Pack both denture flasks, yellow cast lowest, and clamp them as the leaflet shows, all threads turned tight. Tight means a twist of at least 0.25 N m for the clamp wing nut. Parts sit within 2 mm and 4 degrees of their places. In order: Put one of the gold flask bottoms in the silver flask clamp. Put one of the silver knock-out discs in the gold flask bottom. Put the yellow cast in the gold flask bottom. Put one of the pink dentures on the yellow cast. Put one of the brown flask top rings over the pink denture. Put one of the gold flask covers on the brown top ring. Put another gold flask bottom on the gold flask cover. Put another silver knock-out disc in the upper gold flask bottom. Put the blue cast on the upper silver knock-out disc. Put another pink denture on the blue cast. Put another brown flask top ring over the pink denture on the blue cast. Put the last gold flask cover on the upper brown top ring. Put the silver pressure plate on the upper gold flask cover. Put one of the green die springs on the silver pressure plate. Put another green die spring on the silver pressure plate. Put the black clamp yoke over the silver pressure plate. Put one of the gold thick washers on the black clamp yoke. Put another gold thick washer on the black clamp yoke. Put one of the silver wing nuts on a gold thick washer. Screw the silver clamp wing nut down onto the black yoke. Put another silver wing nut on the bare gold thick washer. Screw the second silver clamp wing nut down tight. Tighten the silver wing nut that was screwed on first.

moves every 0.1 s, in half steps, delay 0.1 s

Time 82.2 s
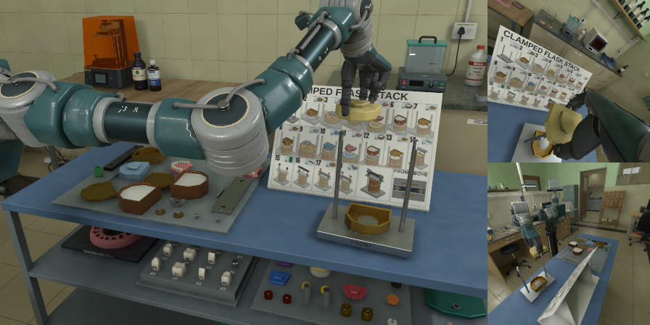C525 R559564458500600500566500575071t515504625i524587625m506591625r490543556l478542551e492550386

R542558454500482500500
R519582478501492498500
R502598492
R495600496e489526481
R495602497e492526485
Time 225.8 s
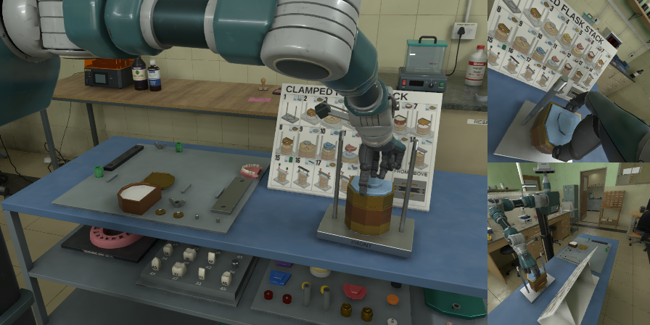C525 R566604451500600501557499582075t516500625i524588625m506591625r490542556l478542551e516515369

Rt500494500i500510500m500508500r500500503l500499501
Rt500496500m500509500r500499504l501498505
Rr500499508l500499504
Rm500501500r500499506l500499503
Rl500500502
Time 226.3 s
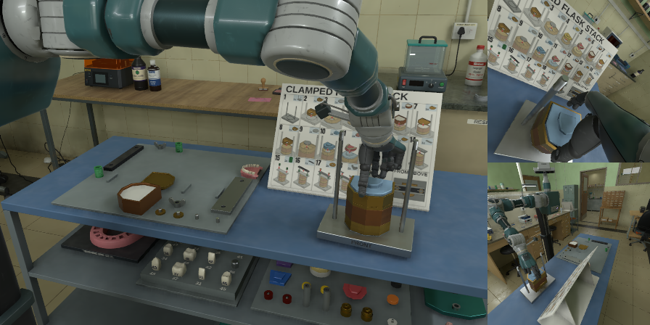C525 R566604451500600501557499582089t515495624i524598625m506600625r490541562l478540555e516515369

Rm500498500r500500502
Rr500500502l501500502
hold
R496492500l500500502
R496478500
R496462500
R495452497498500499500
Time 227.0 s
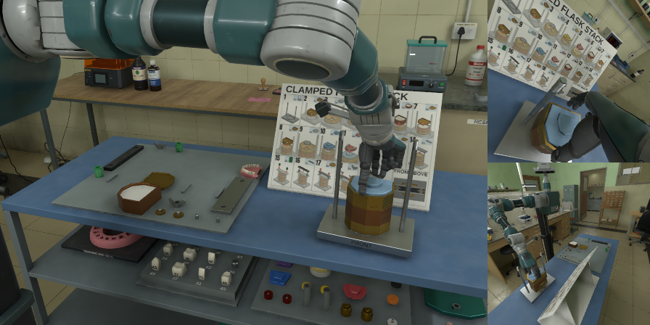C525 R566602451500600501557499582088t515495625i524598625m506598625r490540566l478540558e515514368

R495460497l501499501
R496478500
hold
hold
hold
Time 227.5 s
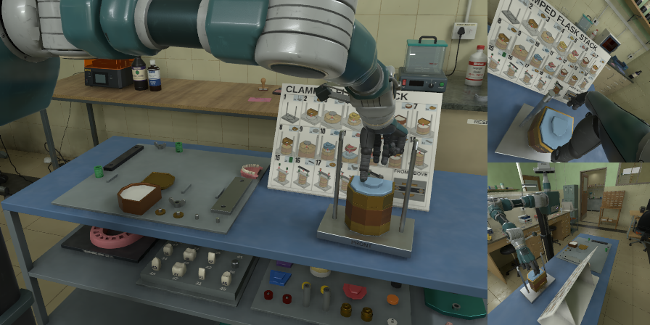C525 R566595451500600500557500582088t515495625i524598625m506598625r490540566l479539560e514514365

R496466500t500502500i500497500m500497500
R496432500t500508500i500495500m500494500
R496400500t500505500
R496390500t499504500i500496500m500494501
R497382501t499504500i500495500m500495501
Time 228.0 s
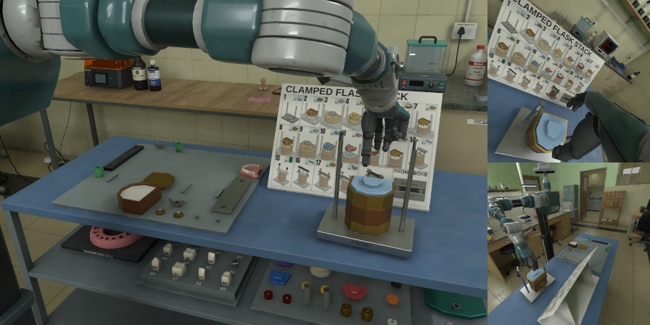C525 R566584451500600500557500582078t516501625i524594625m506593625r490540566l479539560e512513362

R495384502i500498500m500498500
R484392515499506502500t500514500i500494500m500494499r500500498l500501498
R467406533499514502500t500499500i500499500m500499500r500499500l500501500
R446442558500526500500t501509500i500494500m500495500r500500499l500500499
R428476577500534500500t500495500i500501500m500502501r500500501l500500501
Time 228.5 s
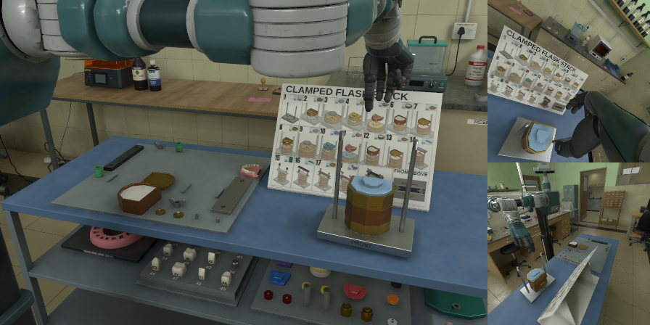C525 R563557453500600500561500579062t515510625i524587625m506587625r490540565l479540558e511512361

R419498588498538499500m500502500
R418500590498538499500l500500501
R418500589501540498500
R419500588501540498500
R417500587500540500500
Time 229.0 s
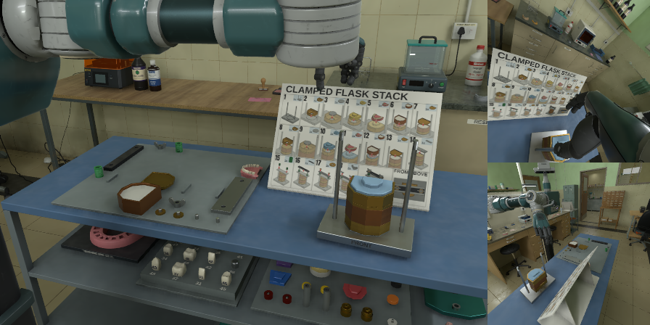C525 R545554474500600500582500557068t515505625i524588626m506589625r490540566l479539560e519513377

R415498586500538500500
R416498584500538500500
R418498585500538500500
R418498585500540500500
R418498585498540499500
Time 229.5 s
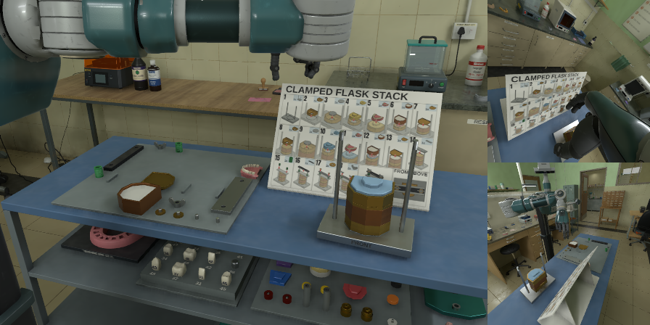C525 R525554496500600500597500526068t515505625i524588626m506589625r490540566l478539560e524517410

R416498584498538499500
R415500586500538500500
R416500584501538498500
R420504581501538498500
R428528572501534498500e427400598
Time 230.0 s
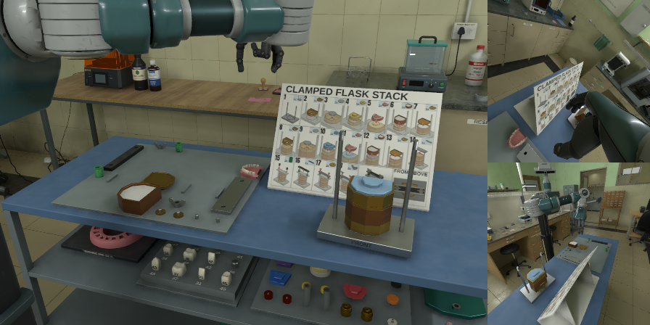C525 R505554518500600500600500492069t515505625i524588626m506589625r490540566l478539560e514515446

R441562559500526500500e431426580
R469586534503518499500e447458557
R485610513e474520532
R498614499e489544519
R500616496e493560514
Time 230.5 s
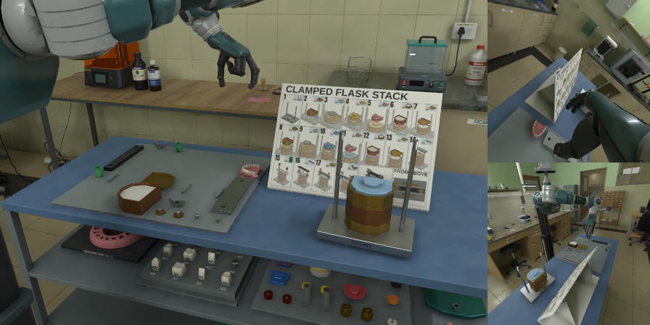C525 R493571531500600500596500473069t515505625i524588626m506589625r490540566l478539560e500503464

R496616498e487562518
R494616499
R495616497
R500616496
R510610494
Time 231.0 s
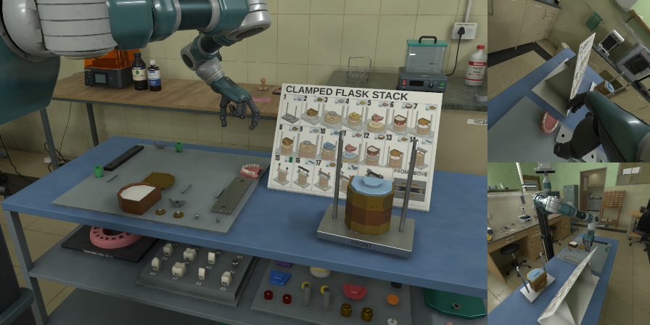C525 R493601531500600500596500473069t515505625i524588625m506589625r490540566l478539560e497519468

R518600491
R530578488
R535554486503500499500
R527526490
hold
